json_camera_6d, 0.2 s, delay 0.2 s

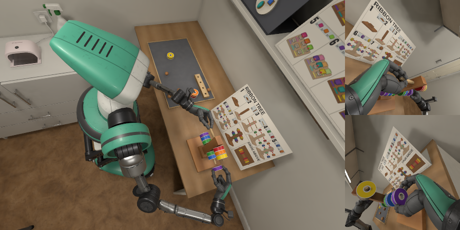R 239 288 854, -33 -90 29, 89 -19 42, 46, tips 15 15 124, 24 76 125, 6 77 125, -10 43 56, -22 42 51. L 185 60 834, 28 91 -32, -90 13 -42, 0, tips 17 -41 123, 24 -54 125, 5 -55 124, -10 -43 56, -22 -42 51. Base. Camera 1783, 13 -42 -90
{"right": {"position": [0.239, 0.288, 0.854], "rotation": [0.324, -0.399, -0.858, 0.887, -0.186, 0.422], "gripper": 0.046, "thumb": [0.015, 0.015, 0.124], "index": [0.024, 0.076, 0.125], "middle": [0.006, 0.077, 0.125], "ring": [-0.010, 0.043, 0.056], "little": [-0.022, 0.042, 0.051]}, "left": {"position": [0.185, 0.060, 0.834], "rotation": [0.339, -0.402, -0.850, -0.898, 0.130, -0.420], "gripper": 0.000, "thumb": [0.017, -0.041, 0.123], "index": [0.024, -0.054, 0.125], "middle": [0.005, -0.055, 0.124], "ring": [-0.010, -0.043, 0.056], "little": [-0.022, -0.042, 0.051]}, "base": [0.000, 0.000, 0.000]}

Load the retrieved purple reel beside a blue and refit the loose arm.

{"right": {"position": [0.239, 0.288, 0.853], "rotation": [0.324, -0.399, -0.858, 0.888, -0.186, 0.422], "gripper": 0.032, "thumb": [0.016, 0.029, 0.122], "index": [0.023, 0.070, 0.124], "middle": [0.006, 0.070, 0.123], "ring": [-0.011, 0.044, 0.055], "little": [-0.021, 0.041, 0.052]}, "left": {"position": [0.188, 0.065, 0.832], "rotation": [0.339, -0.404, -0.850, -0.896, 0.138, -0.423], "gripper": 0.000, "thumb": [0.018, -0.056, 0.117], "index": [0.022, -0.045, 0.122], "middle": [0.005, -0.047, 0.121], "ring": [-0.011, -0.042, 0.056], "little": [-0.022, -0.042, 0.051]}, "base": [0.000, 0.000, 0.000]}
